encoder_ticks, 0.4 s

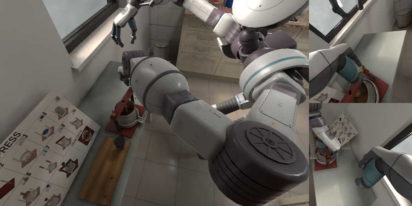R joints 143 49 -85 109 87 -71 32, 743 -107 325, 0 1 -100, 86 51 0, 41, tips 21 27 153, 30 89 154, 6 89 154. L joints -31 130 70 114 94 -46 14, 716 86 182, 0 0 -100, -64 77 0, 16, tips 21 -32 153, 23 -84 155, 8 -54 93. Torso joints 287. Base. Camera 587 640 715, -1 -64 -77, -100 -2 2
3674,2603,1080,3283,3043,1240,2417,41,21,27,153,30,89,154,6,89,154,1693,3532,2848,3340,3117,1520,2213,16,21,-32,153,23,-84,155,8,-54,93,287,0,0,2048

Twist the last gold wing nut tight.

3674,2603,1080,3282,3043,1240,2417,42,21,27,153,30,89,154,6,89,154,1693,3532,2848,3340,3118,1520,2212,8,22,-40,152,24,-75,154,8,-54,92,287,0,0,2048
